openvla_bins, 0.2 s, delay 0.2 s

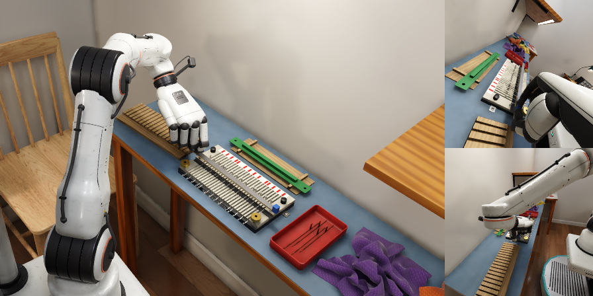R -89 5 1403, 0 84 53, 60 43 -68, 0, tips 24 52 154, 26 82 156, 9 64 89, -15 60 79, -31 60 72. Base. Camera 936, 8 -78 -62

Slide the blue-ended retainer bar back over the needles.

127 132 131 127 128 125 0 128 128 128 128 128 128 128 128 128 128 128 128 128 128 128 128 128 128
